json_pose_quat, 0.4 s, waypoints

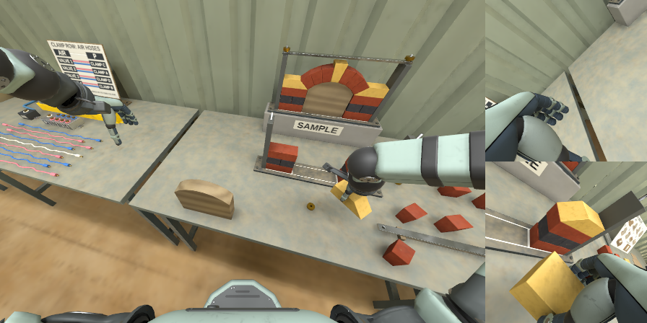R 413 -357 131, 0 0 -100, 50 -87 0, 52, tips 13 7 105, 17 71 105, 4 72 105, -11 72 102. L 493 323 331, 0 0 -100, -100 1 0, 74, tips 13 4 105, 18 -83 106, 3 -83 106, -10 -83 102. Base. Head 0 48. Camera 133 3 606, 67 0 -74, 0 -100 0
{"right": {"position": [0.413, -0.357, 0.131], "rotation": [0.002, 0.966, 0.257, -0.003], "gripper": 0.052, "thumb": [0.013, 0.007, 0.105], "index": [0.017, 0.071, 0.105], "middle": [0.004, 0.072, 0.105], "ring": [-0.011, 0.072, 0.102]}, "left": {"position": [0.493, 0.323, 0.331], "rotation": [0.001, 0.704, -0.711, -0.002], "gripper": 0.074, "thumb": [0.013, 0.004, 0.105], "index": [0.018, -0.083, 0.106], "middle": [0.003, -0.083, 0.106], "ring": [-0.010, -0.083, 0.102]}, "base": [0.000, 0.000, 0.000], "head": [-0.001, 0.837]}

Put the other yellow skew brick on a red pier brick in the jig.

{"right": {"position": [0.413, -0.358, 0.132], "rotation": [0.001, 0.966, 0.257, -0.002], "gripper": 0.038, "thumb": [0.013, 0.030, 0.102], "index": [0.017, 0.059, 0.104], "middle": [0.004, 0.065, 0.104], "ring": [-0.011, 0.068, 0.101]}, "left": {"position": [0.493, 0.321, 0.332], "rotation": [0.000, 0.704, -0.711, -0.003], "index": [0.018, -0.084, 0.106], "middle": [0.003, -0.082, 0.106]}, "base": [-0.011, 0.065, 0.053]}
